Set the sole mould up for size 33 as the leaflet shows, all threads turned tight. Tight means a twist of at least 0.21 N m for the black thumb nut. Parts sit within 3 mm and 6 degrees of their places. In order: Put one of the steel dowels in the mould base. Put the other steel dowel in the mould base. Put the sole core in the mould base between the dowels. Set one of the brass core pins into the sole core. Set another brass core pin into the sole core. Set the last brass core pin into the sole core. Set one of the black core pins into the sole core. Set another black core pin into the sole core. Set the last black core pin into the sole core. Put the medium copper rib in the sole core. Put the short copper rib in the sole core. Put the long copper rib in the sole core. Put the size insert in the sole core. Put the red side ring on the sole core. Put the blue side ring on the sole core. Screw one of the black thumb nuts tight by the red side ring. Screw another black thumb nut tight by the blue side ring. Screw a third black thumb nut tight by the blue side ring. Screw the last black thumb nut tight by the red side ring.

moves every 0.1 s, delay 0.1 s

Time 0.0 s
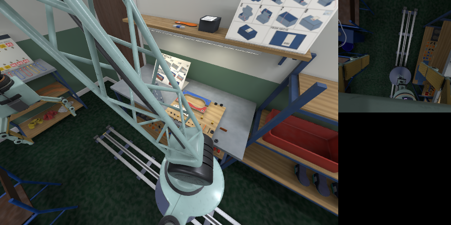C551 R361620322500600500556500583176e447457300

hold
R506500502500502500500
R514501506500504500500
R526501512500507500500
R536502518500510500500
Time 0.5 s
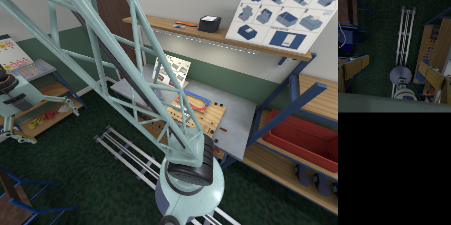C551 R367621324500600500561500580176e451456301

R544502521500512500500
R547502521500513500500
R547502521500513499500
R547502522501512498500
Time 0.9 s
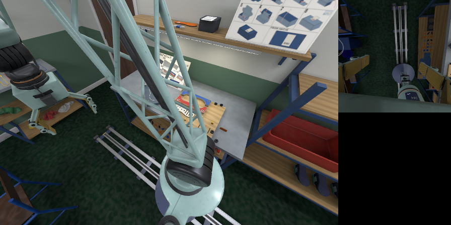C551 R387622334498600499575502567176e463451304

R547503521501512498500
R548503520501513498500
R548502520501513498500
R548502520501513498500
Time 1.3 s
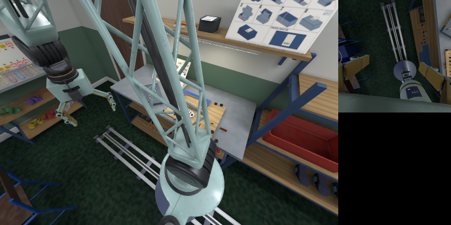C551 R407623343498600499586502551176e475447307

R548503520501513498500
R548503520501513497500
R548502519501512497500
R548502519501512497500
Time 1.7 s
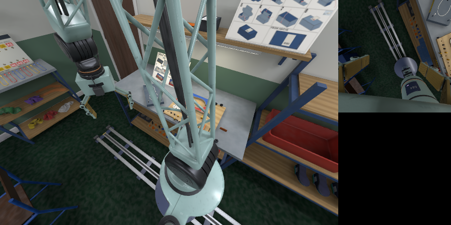C551 R428624351498600499594503533176e486445309

R549503519501513497500
R549503519502513497500
R549502518502512497500
R549502518501512497500
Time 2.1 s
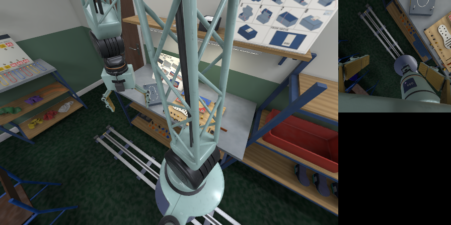C551 R449625360497600499599503514176e495443310

R549503518501513497500
R550503517501513496500
R549503517502512496500
R548503517502512496500
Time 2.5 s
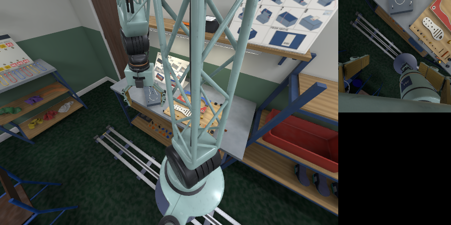C551 R471626367497600499600503495176e503443312

R548502515501512496500
R548502515501512496500
R547503516501512496500
R548503515501511496500
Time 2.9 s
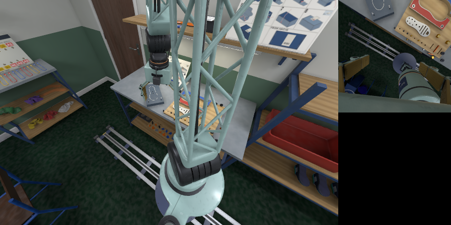C551 R491627374497600499597503476176e510443315

R548503515501511496500
R548503515501512496500
R548502515501512496500
R550502515500512496500
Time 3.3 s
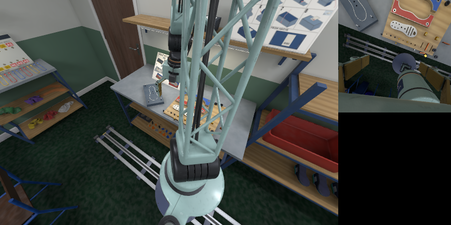C551 R512629380497600500591503460176e518443319

R551503514500512496500
R551503514500512496500
R550502513500512496500
R549502513500511496500
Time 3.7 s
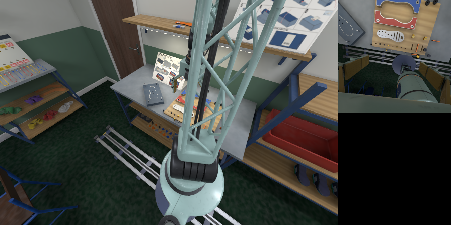C551 R534629386497600500582502443176e527445325

R544503513500510496500
R534502509500508496500
R522501506501505496500
R511501503
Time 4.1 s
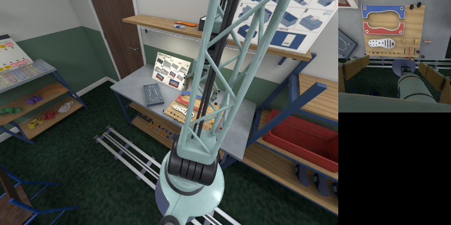C551 R549630390498600500575502434176e533446329

hold
R500500501500500498500
hold
hold
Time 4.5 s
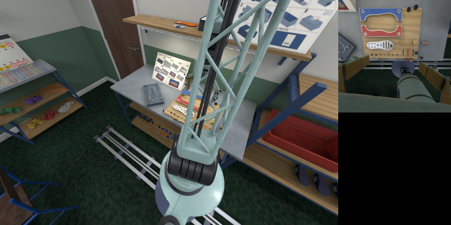C551 R549630391500600500575500433176e533446329

hold
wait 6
R500500500500500500460
R500500500500500500460
R500500500500500500460
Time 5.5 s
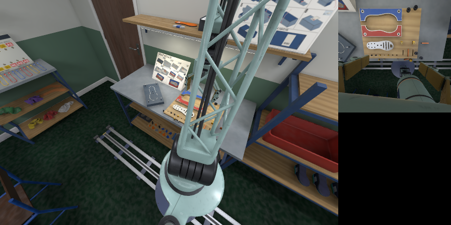C551 R549630391500600500575500433172e533446329

R500500500500500500460
R500500500500500500460
R500500500500500500460
R500500500500500500460
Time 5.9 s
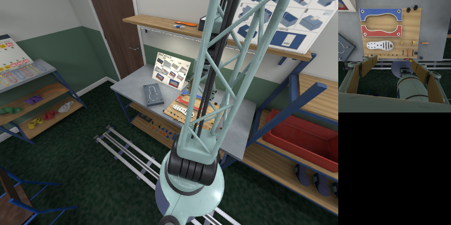C551 R549630391500600500575500433116e533446329

R500500500500500500460
R500500500500500500460
R500500500500500500460
R500500500500500500460
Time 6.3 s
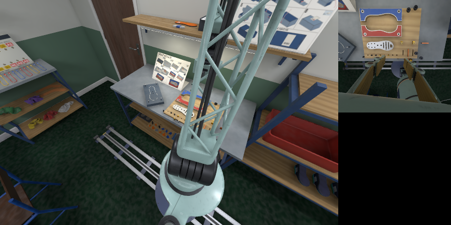C551 R549630391500600500575500433058e533446329

R500500500500500500472
hold
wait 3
R500501500
R500503500e500504501
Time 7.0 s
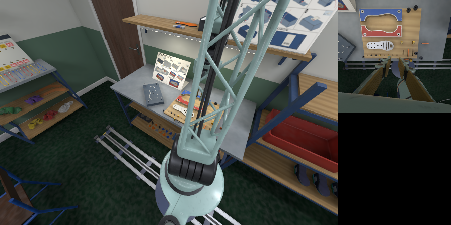C551 R549630391500600500575500433030e533447329

R500508500e500509500
R500513500e500514500
R500518500e500518500
R500522500e501521502
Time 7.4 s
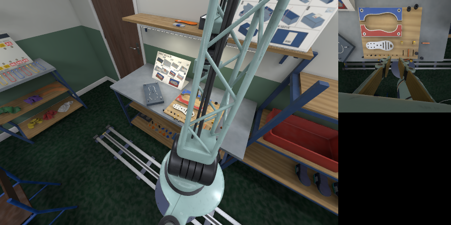C551 R549631391500600500575500433030e533448330

R500526500e502522505
R500523500e501521503
R500519500e500520500
R500518500e500519499
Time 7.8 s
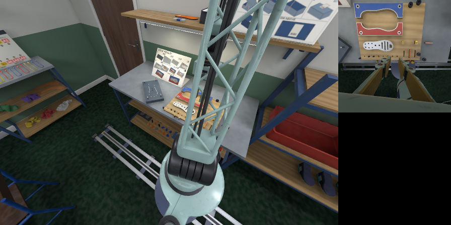C551 R549632391500600500575500433030e533448331

R500519501e500520499
R500520500e500520499
R500520500e500520500
R500520500e500520500
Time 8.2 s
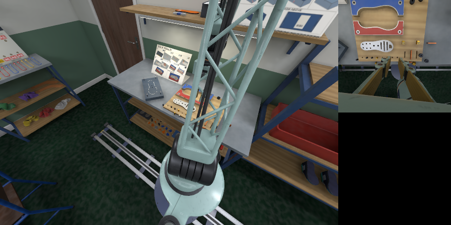C551 R549632391500600500575500433030e533448331

R500518500e500520499
R500519500e500520500
R500520500e500520500
R500520500e500520500
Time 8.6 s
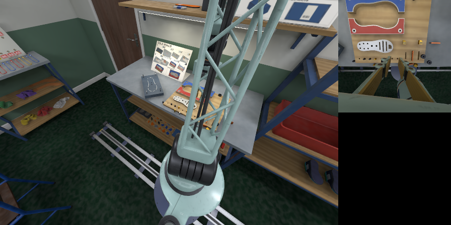C551 R549632391500600500575500433030e533448331

R500518500e500519499
R500519500e500520500
R500519500e500520500
R500519500e500520499
